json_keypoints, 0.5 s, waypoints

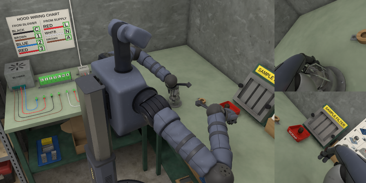R 452 -262 1021, 19 4 -98, 96 20 19, 70, tips 15 4 124, 24 89 126, 6 89 125, -10 40 66, -21 39 60. L 484 171 903, 0 0 -100, -72 -69 0, 66, tips 16 -6 125, 21 -88 126, 4 -87 126, -13 -84 122, -27 -83 109. Base. Camera -384 -891 1911, 40 71 -57, 86 -51 -3
{"right": {"points": [429.9, -267.2, 1138.7, 409.0, -271.0, 1012.3, 495.7, -253.1, 1029.6], "thumb": [15.1, 3.9, 124.4], "index": [24.1, 89.0, 125.5], "middle": [5.9, 89.0, 125.2], "ring": [-9.7, 40.1, 65.8], "little": [-21.1, 39.0, 59.5]}, "left": {"points": [484.3, 170.9, 1023.3, 453.1, 141.3, 903.3, 515.2, 200.7, 903.3], "thumb": [15.9, -6.2, 124.7], "index": [20.8, -87.5, 125.5], "middle": [3.7, -86.6, 125.9], "ring": [-12.7, -83.7, 121.8], "little": [-27.2, -83.1, 109.3]}, "base": [0.0, 0.0, 0.000]}

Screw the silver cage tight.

{"right": {"points": [429.4, -267.2, 1138.8, 408.8, -271.1, 1012.4, 495.1, -253.2, 1029.7], "thumb": [15.1, 4.0, 124.5], "index": [24.0, 88.7, 125.5], "middle": [5.8, 88.8, 125.1], "ring": [-9.8, 40.3, 65.3], "little": [-20.8, 39.0, 59.6]}, "left": {"points": [484.3, 171.2, 1023.6, 450.7, 169.0, 903.7, 517.0, 174.6, 903.5], "thumb": [18.4, -55.6, 111.8], "index": [20.0, -59.7, 121.6], "middle": [4.5, -70.8, 122.6], "ring": [-12.7, -81.2, 121.8], "little": [-27.3, -83.2, 109.5]}}
